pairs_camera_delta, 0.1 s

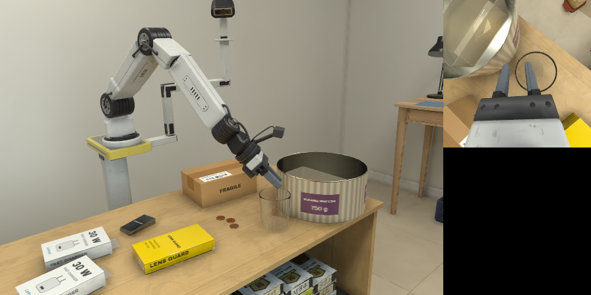R 144 88 895, 71 70 9, -16 29 -95, 26. Camera 1339, -5 -96 -28

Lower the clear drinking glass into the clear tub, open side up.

position x=+0 y=+18 z=+5
